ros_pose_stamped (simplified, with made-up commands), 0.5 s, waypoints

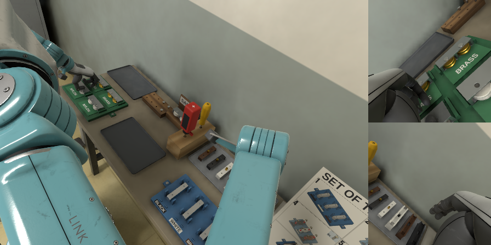R 404 -441 264, 0 0 -100, 100 0 0, 96, tips 15 -12 123, 21 106 124, 4 106 125. L 343 310 25, 0 0 -100, -100 0 0, 10, tips 16 -29 103, 17 -66 108, 6 -43 74. Base. Camera 42 -502 706, 56 44 -71, 73 -66 17
right_pose: {position: {x: 0.4040, y: -0.4412, z: 0.2638}, orientation: {x: 0.707, y: 0.707, z: 0.001, w: 0.002}}
right_gripper: {position: 0.0960}
right_thumb: {thumb_x: 0.0150, thumb_y: -0.0120, thumb_z: 0.1231}
right_index: {index_x: 0.0212, index_y: 0.1056, index_z: 0.1243}
right_middle: {middle_x: 0.0040, middle_y: 0.1063, middle_z: 0.1253}
left_pose: {position: {x: 0.3429, y: 0.3097, z: 0.0253}, orientation: {x: 0.707, y: -0.708, z: 0.001, w: 0.001}}
left_gripper: {position: 0.0102}
left_thumb: {thumb_x: 0.0161, thumb_y: -0.0294, thumb_z: 0.1029}
left_index: {index_x: 0.0175, index_y: -0.0661, index_z: 0.1083}
left_middle: {middle_x: 0.0060, middle_y: -0.0432, middle_z: 0.0741}
base: {forward: 0.0000, left: 0.0000, turn_left: 0.000}

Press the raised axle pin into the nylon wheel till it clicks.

right_pose: {position: {x: 0.4053, y: -0.4405, z: 0.2636}, orientation: {x: 0.707, y: 0.707, z: 0.000, w: 0.001}}
left_pose: {position: {x: 0.3425, y: 0.3112, z: 0.0331}, orientation: {x: 0.709, y: -0.705, z: -0.001, w: 0.002}}
left_gripper: {position: 0.0136}
left_thumb: {thumb_x: 0.0185, thumb_y: -0.0253, thumb_z: 0.1093}
left_index: {index_x: 0.0175, index_y: -0.0659, index_z: 0.1082}
left_middle: {middle_x: 0.0060, middle_y: -0.0433, middle_z: 0.0743}
base: {forward: 0.0002, left: 0.0000, turn_left: 0.000}
